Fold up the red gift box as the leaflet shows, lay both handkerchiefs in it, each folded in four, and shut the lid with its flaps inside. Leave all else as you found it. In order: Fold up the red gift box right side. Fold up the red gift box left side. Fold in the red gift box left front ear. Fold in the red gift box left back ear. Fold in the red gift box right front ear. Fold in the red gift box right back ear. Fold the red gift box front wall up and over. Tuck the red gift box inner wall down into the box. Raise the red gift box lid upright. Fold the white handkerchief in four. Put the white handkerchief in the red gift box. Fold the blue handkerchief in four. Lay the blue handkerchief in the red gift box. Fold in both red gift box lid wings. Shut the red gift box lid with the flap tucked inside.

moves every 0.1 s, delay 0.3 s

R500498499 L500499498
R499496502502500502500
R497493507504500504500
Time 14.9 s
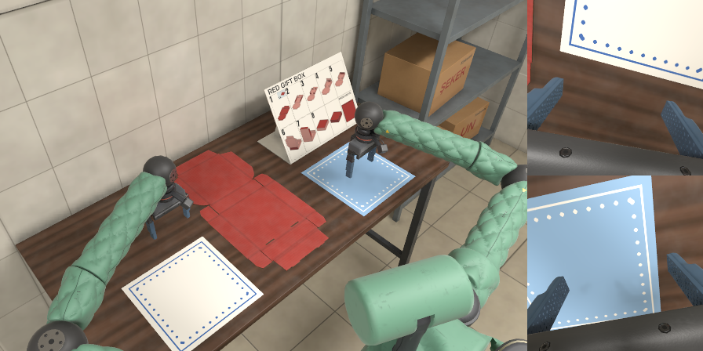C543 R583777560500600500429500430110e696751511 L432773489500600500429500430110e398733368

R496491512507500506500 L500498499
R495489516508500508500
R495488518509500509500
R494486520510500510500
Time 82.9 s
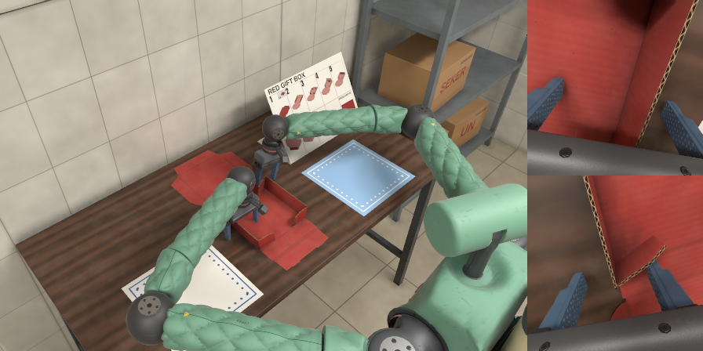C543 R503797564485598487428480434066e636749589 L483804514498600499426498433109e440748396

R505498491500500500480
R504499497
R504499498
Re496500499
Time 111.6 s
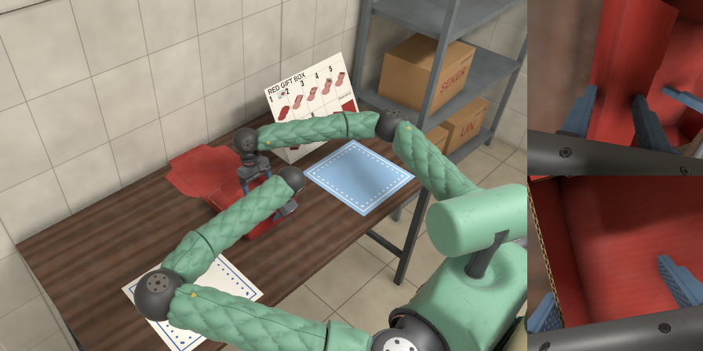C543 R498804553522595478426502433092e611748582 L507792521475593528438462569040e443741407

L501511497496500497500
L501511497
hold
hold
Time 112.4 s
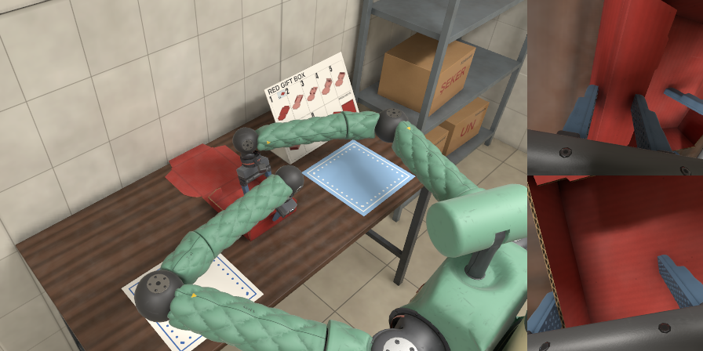C543 R498804553522595478426502433092e611748582 L506793521476593527438464570038e443742407

hold
hold
hold
hold
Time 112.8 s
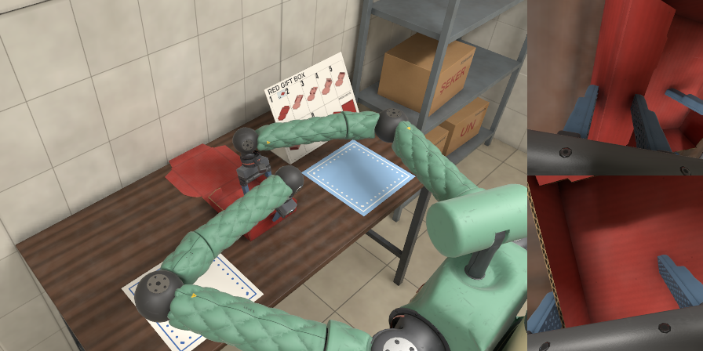C543 R498804553523595478426502433092e611748582 L507794521477594526438465570038e443742407

L501503497
L502503496
L503503495
L504502495
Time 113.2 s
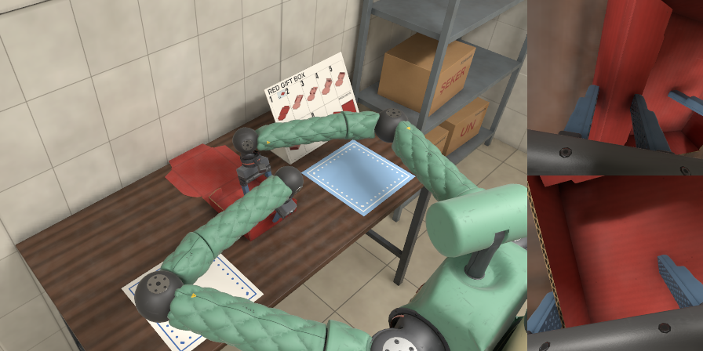C543 R498804553523595478426502433092e611748582 L507795521477594525437466570037e443742407

L504502495
hold
hold
hold
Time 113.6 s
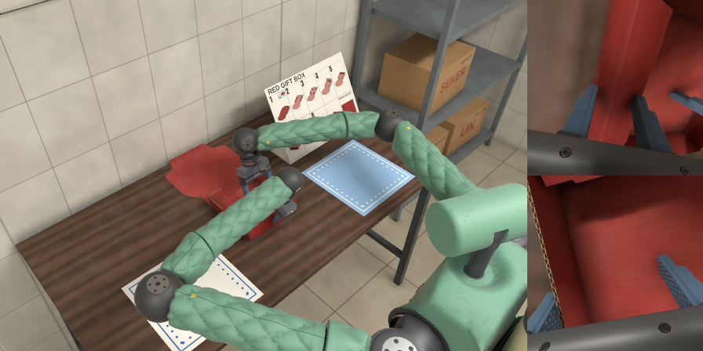C543 R498804553523595478426502432092e611748582 L507795521477594525437466570038e442742407

L501504497499500499497
L501506497498500498493
L501507497496500497500
L501509497494500495491
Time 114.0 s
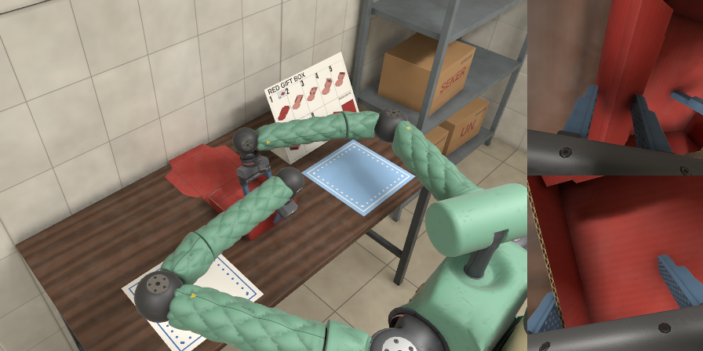C543 R498804553523595478426502432092e611748582 L507795520477594525437466570038e443742407

L502510496492500493500
L503512495490500492490
L504513494489500491500
L504514494489500491500e501509506
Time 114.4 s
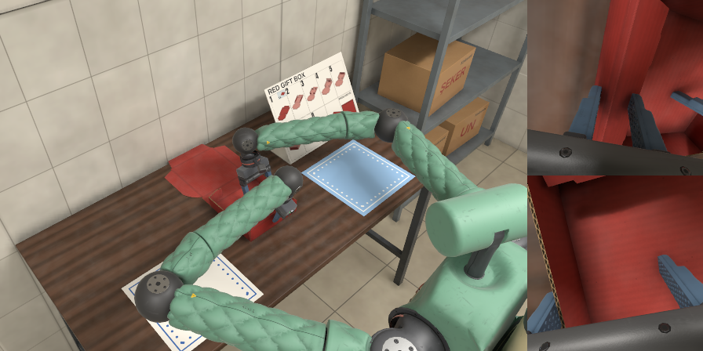C543 R498804553523595478426502432092e611748582 L507795520479595523436469571031e443743408

L504514494492500493500
L504514494494500495490
hold
hold
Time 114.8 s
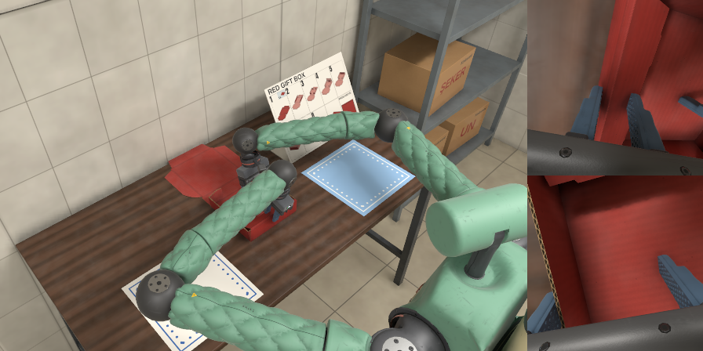C543 R498804553523595478426502432092e611748582 L507795520487598514434481573029e443743409

hold
hold
hold
hold
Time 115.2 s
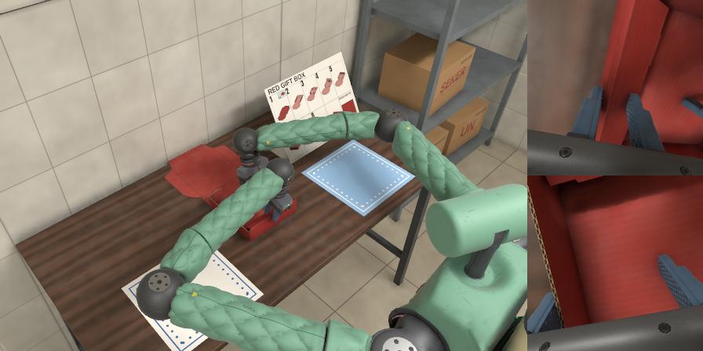C543 R498804553522595478426501432092e611748582 L507795520490599512434484573028e443743409

hold
hold
hold
hold
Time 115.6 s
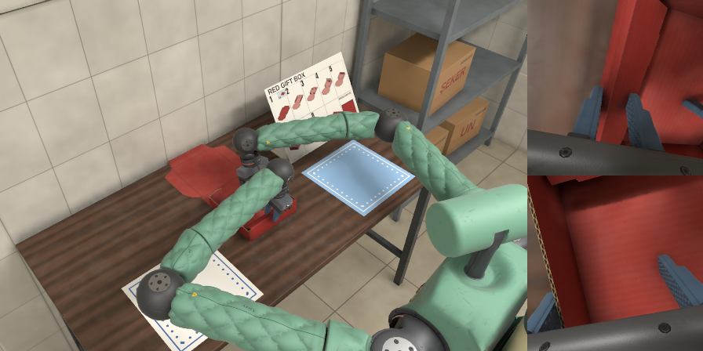C543 R498804553522595478426501432092e611748582 L507795520490599511434485573027e443743409

L504512495497500498504
hold
hold
hold
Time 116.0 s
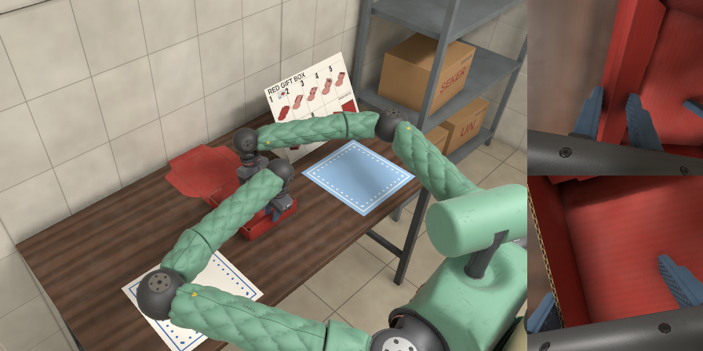C543 R498804553522595478426501432092e611748582 L507796520490599511434485573026e443743409

hold
L503510495497500498504
hold
hold
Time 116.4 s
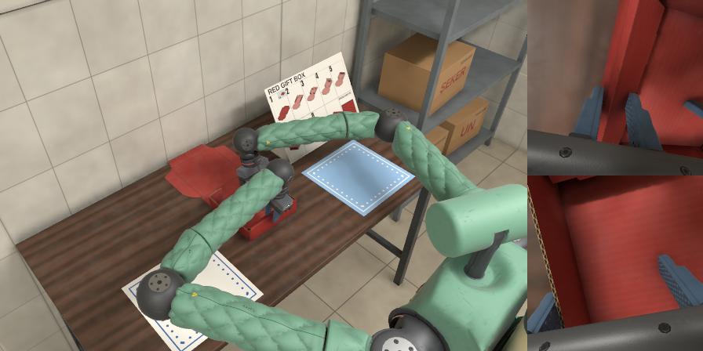C543 R498804553522595478426502432092e611748582 L507796520490599511434485573026e443744409

hold
hold
hold
hold
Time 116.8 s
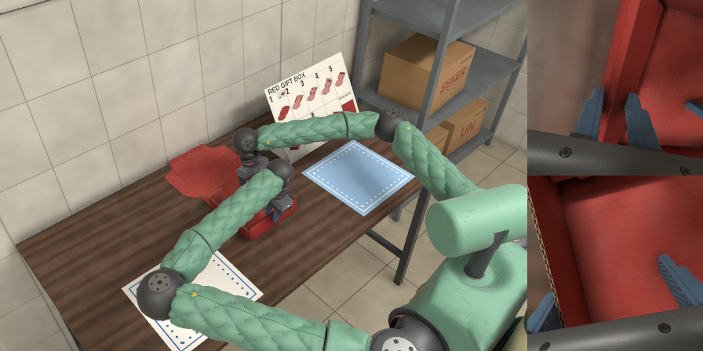C543 R498804553522595478426502432092e611748582 L507796520490599511434486573025e443744409

hold
hold
L502505497502500502510
L501502498506500506500
